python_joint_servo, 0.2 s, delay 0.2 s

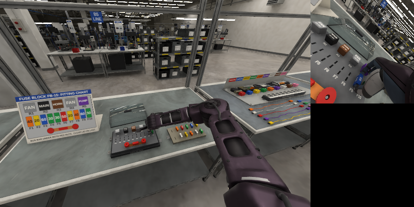R joints 91 30 -119 92 45 -52 88, 581 -92 58, 1 0 -100, 100 0 1, 16, tips 14 20 104, 14 59 105, 6 37 53, -9 35 47, -18 35 43. Torso joints 760. Base. Head -14 35. Camera 136 -24 598, 79 -20 -58, -25 -97 0
arm.servo_j([1.581, 0.522, -2.069, 1.614, 0.794, -0.901, 1.527])
arm.gripper.move(0.016)
arm.move_thumb(0.014, 0.020, 0.104)
arm.move_index(0.014, 0.059, 0.105)
arm.move_middle(0.006, 0.037, 0.053)
arm.move_ring(-0.009, 0.035, 0.047)
arm.move_little(-0.018, 0.035, 0.043)
torso.move(0.760)
base.move(0.000, 0.000, 0.000)
head.move(-0.251, 0.619)

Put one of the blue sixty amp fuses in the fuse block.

arm.servo_j([1.650, 0.647, -2.073, 1.684, 0.847, -0.880, 1.434])
arm.gripper.move(0.028)
arm.move_thumb(0.013, 0.011, 0.104)
arm.move_index(0.013, 0.067, 0.105)
arm.move_middle(0.006, 0.037, 0.058)
arm.move_ring(-0.009, 0.034, 0.052)
arm.move_little(-0.018, 0.033, 0.047)
torso.move(0.761)
head.move(-0.253, 0.619)
